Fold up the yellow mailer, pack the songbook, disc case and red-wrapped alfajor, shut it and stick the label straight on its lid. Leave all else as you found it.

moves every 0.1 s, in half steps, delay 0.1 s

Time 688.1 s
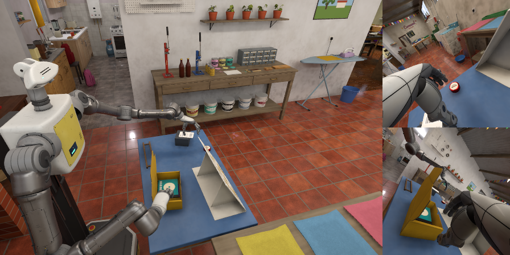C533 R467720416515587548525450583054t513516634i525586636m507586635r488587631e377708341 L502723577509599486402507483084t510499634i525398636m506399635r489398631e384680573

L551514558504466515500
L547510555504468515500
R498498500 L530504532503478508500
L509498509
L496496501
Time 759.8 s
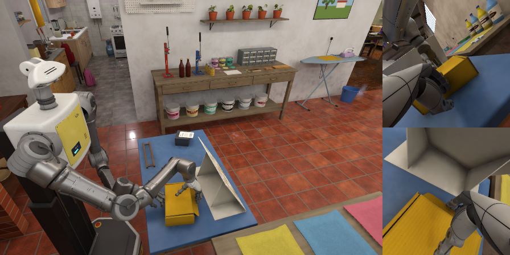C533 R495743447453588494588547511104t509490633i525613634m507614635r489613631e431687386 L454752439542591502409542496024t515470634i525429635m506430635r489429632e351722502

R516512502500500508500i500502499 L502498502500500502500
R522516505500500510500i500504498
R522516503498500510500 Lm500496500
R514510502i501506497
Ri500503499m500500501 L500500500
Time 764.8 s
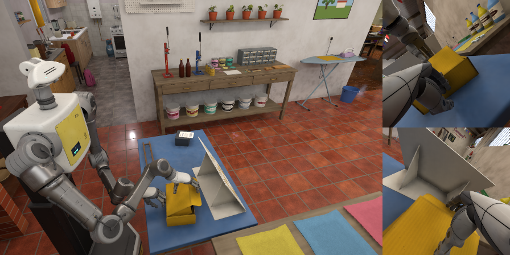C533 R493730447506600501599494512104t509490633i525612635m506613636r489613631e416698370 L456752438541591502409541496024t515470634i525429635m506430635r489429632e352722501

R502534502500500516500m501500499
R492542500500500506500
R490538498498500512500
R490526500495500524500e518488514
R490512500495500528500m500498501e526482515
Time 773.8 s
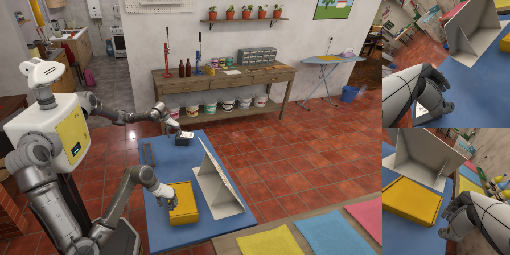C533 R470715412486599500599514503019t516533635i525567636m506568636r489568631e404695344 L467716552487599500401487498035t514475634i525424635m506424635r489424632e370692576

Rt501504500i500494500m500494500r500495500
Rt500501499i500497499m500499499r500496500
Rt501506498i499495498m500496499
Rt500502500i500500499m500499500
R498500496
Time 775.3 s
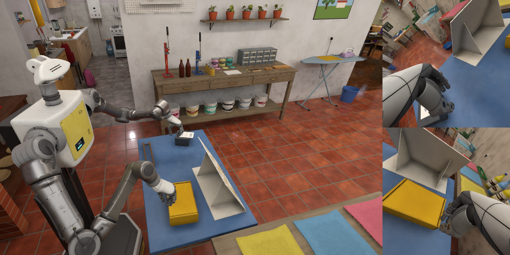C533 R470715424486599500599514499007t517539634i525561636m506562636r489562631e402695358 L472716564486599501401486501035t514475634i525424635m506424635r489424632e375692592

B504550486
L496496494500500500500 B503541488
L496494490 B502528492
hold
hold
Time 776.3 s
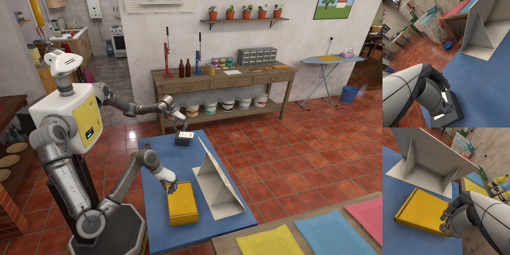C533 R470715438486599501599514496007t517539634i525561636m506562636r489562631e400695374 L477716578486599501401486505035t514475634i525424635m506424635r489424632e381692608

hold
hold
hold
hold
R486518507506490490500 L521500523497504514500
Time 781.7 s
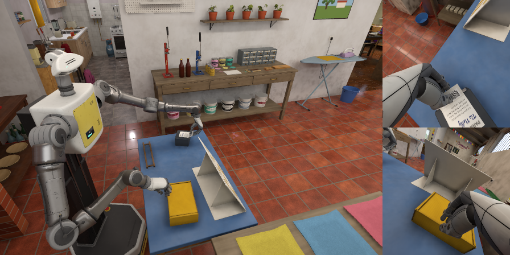C533 R462731444510598517596486523006t517539634i525561636m506562636r489562631e373701366 L500738597442581496420443518000t517457634i524441634m507444635r489446632e422675597

L478462501t500489496i499505498m499506497
L478458501t500491497i499506498
L476454503t500490497
L472450503t500490496
L468442503t500490496m500505498
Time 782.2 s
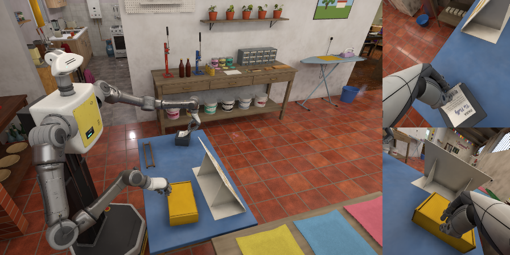C533 R462731444510598517596486523006t517539634i525561636m506562636r489562631e373701366 L494728598442581496420443518000t518455634i524442635m506444635r489446632e416675603

L464434502t500490496
L454428504t500490497
L452432504t499490497e464466548
L466456503t499490497e478466539
L486482501t499490496
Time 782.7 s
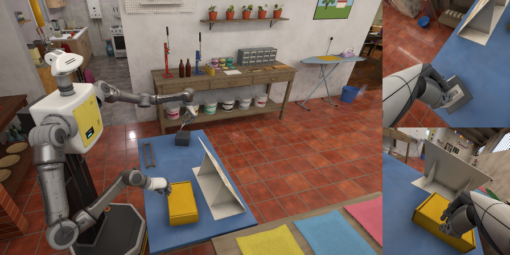C533 R462731444510598517596486523006t517539634i525561636m506562636r489562631e373701366 L484711599442582497419444518000t518455634i524442635m506444635r489446632e407669614

Lt499490496
Lt499490496
L498498490t499490497
R498496502500500502500 L490496452500496500500t499490497e500500500
R500496504498498504500 L484496411500494500500t499490497e502502498
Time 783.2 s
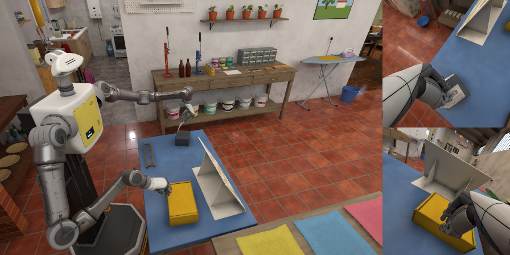C533 R462731444510598517596487523006t517539634i525561636m506562636r489562631e373701366 L484711598441581496420443518000t518455634i524442635m506444635r489446632e407669614

L485498387500492502500t499490496e509512486
L489498380498492502500t498490496e519510481
L491498382498492502500t498490496e525504479
R498498500 L493498382498492502500t498491496e531512469
L495498382500492500500t498491497e537508466
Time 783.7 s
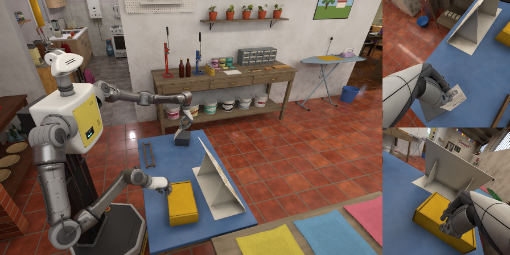C533 R463731445508598516596489524006t517539634i525561636m506562636r489562631e375701367 L481711568441580492420442512000t518455634i524442635m506444635r489446632e411671609

L497498384500492500500t498490497e543500466
L499496386498492500500t498490497r500501500e544508456
L499498384498492502500t498489496e544520444
L497498384500492502500t498489496i499506498m500505498e548508446
L497498384500492500500t498490496e550496448
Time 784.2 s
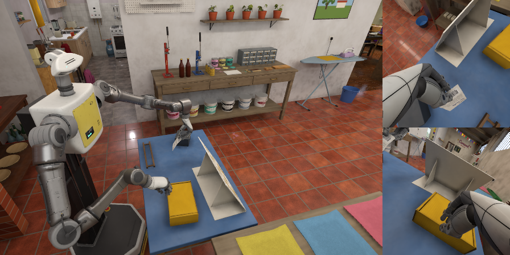C533 R463731445508598516596488524006t517539634i525561636m506562636r489562631e375701367 L481711540441580488419441507000t518455634i524442635m506444635r489447632e420673601

L499498386498492500500t497490496m500506497e547502440
L497498386498492502500t497490496
L497498386498492502500t497489496
L499498386500492500500t497489496
L499498386500492500500t497489496
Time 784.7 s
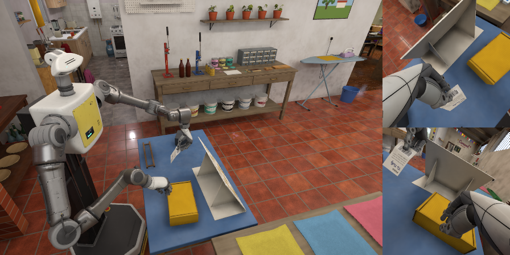C533 R463731445508598516596488524006t517539634i525561636m506562636r489562631e375701367 L481711507440579483420440501000t518456634i524443635m507445635r489447632e434676579

L497498386500492500500t497489496
L497500386498492500500t497489496
L499502388498492500500t497489496
L505506394500492500500t497489496
L510510399t497489496
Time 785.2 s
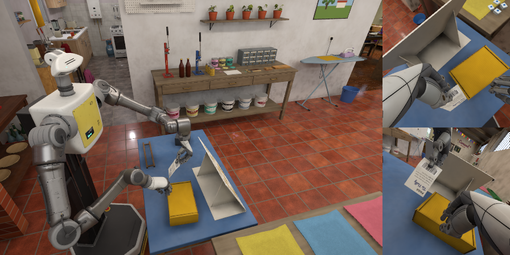C533 R463731445508598516596488524006t517539634i525561636m506562636r489562631e375701367 L481711476441578479421439495000t518456634i524443635m507445635r489447632e441677555

L514516409t497489496
L516522417498498498500t497489496e515484423
L519524421t496490496e521466433
L521526427t496490496e517466435
L516530457t496490496
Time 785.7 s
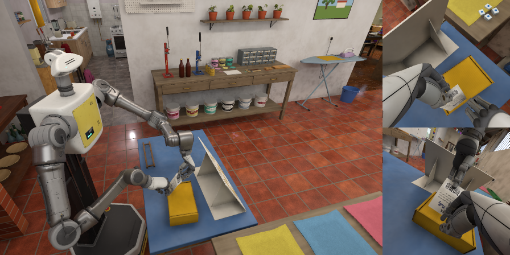C533 R463731445508598516596488524006t517539634i525561636m506562636r489562631e375701367 L486717452441578478421438493000t518456634i524443635m507445635r489447632e446670534

L507534488t496489496
L508536506498500500500t496489496m499505498
L512538509498500502500t496489496
L514536507498500504500t496489497
L516532505t496489496
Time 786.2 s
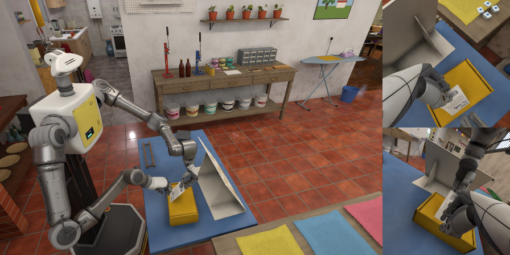C533 R462731445508598516596488524006t517539634i525561636m506562636r489562631e375701367 L490726449440577478422437494000t518456634i524443635m507445635r489447632e445672530

L518526505t496489496r500501500
L514522505t496489496
L506512506t496489496m500506497
Lt496489496
L498498504500500500500t495489496
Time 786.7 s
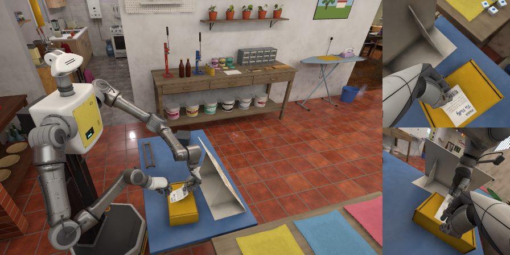C533 R463731445508598516596488524006t517539634i525561636m506562636r489562631e375701367 L493732449439576478423437494000t518456634i524443635m507445636r489448632e444672527

Lt495489496
Lt495489496
Lt495489496
Lt495489496m499506497
R498498504 L498498504t495489496
L498498506t495489496
R498498504 Lt495489496
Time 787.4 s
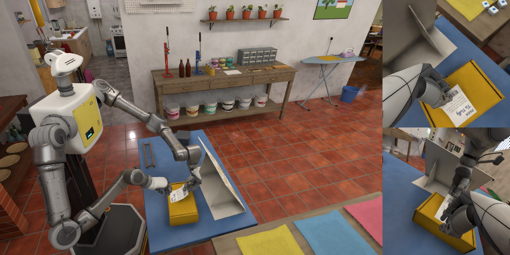C533 R463731445508598516596488524006t517539634i525561636m506562636r489562631e375701367 L493732450439576478423436494000t518456634i524443635m507445636r489448632e444672527

Lt495489496
Lt495489496
Lt495489496
R512500505 L496498500500502500500t495489496
R538504510 L496498496500506500500t495489496
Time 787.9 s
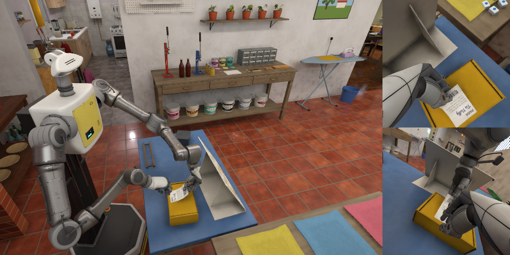C533 R463731445508598516596488524006t517539634i525561636m506562636r489562631e375701367 L493732450439576478423436494000t518456634i524443635m507445636r489448632e444672528

R555510514500502500500 L498498496500506500500t495489496
R557520514 Lt495489496
R545524512 Lt495489496
R526526507 Lt495489496
R510524504 Lt495489496
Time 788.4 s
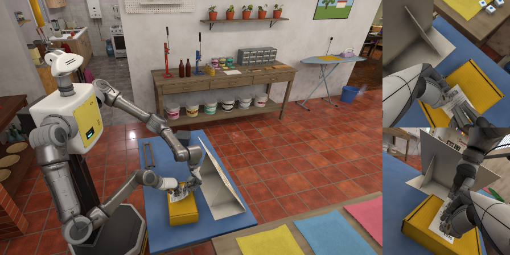C533 R476737448507598516597489523006t517539634i525561636m506562636r489562631e384702373 L493733449438576480423436497000t518456634i524443635m507445636r489448632e445671526

R504520502e504500504 Lt495489496
R500514502 Lt495489496
R500510502 Lt495489496
R500510502 Lt495490496
Rm501501500 Lt495490496
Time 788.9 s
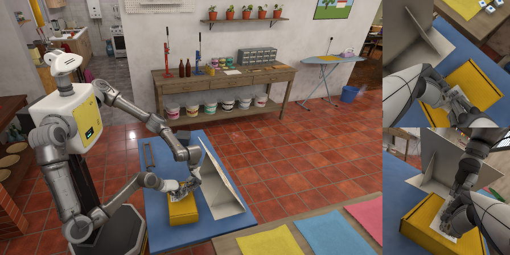C533 R477739448508598516597488523005t517540634i525561636m506561635r489562631e384702373 L493732449438576480423436497000t518455634i524443635m507445636r489448632e445671526

Lt495490496
Rt500498501 Lt495490496
Lt496490496i500505498
Lt498495498i500503499m499503498
Lt500500501i499500500m500501500
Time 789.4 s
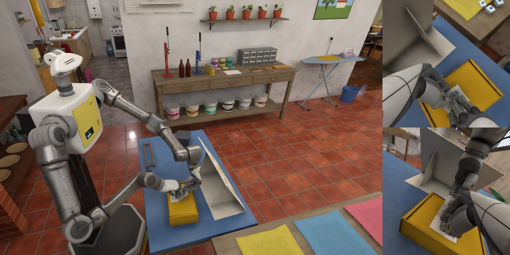C533 R477739448508598516597488523004t517541634i525561636m507561635r489562631e384702373 L493732449438576480423436497000t518456634i525443635m507445636r489448632e445671526

Rt499497501m500502501 Lt500501500i499499500m500499500r500499500
Rm500503501
Lt500502500i500499500m500499500r500498500
Lm500499499r500498500
Rt499497501 Lt499507500i500495499m500495499r500494500
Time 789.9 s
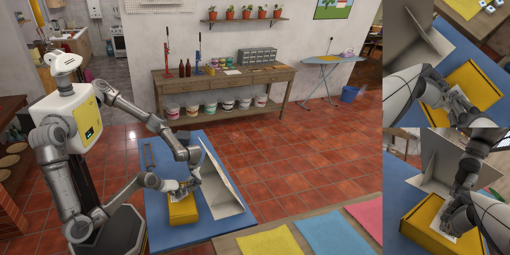C533 R477739448508598516597488523005t517540634i525561636m507561635r489562631e385702373 L493732449438576480423436497000t518456633i524440635m507442636r489446632e445671526

Rt499496501 Lt498513501i501490500m500487500r500488500
Lt497520500i501485499m500482499r500482501
Rm499503500 Lt496526501i501483499m499483498r500489499
Rt499494501 L496496500t495529501i500485499m500491499r500489500
Rt499492502 Lt495529502i500489499m500499500
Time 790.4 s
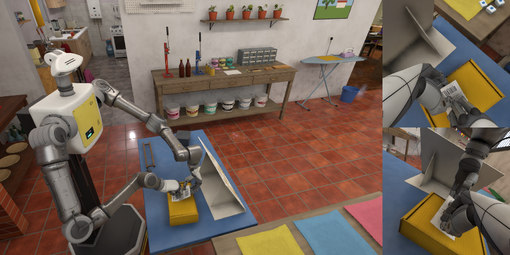C533 R477740448509598516596488523000t517543633i525561636m506559634r489562631e384703374 L494732449438576480423436496028t516464630i525420634m506421634r489428631e445671526

Rt498491502m500507502 Lt495529503i500494500m500502501r500495500
Rt498490503 Lt495528503i500504501m500503501
Rt498489503m500509503 L494498500t495528503i500509502
Rt498488503m501511503 L496498498t496526502
Rt498488502 L504494500t498514501
